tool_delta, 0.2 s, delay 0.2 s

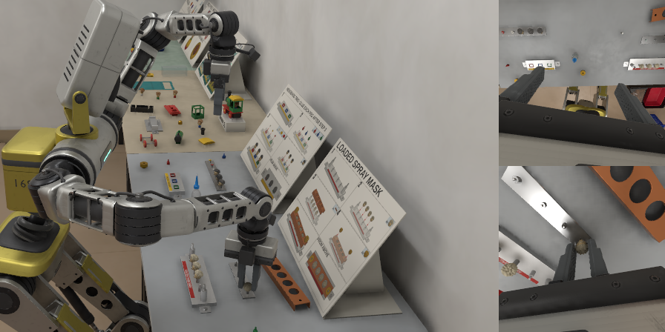R 59 832 1177, 0 100 0, 97 0 -26, 20. L -40 526 1547, 0 100 0, -2 0 -100, 110. Base. Camera 864, 3 41 91, 100 -7 0

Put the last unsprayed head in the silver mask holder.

R500499464500500497496
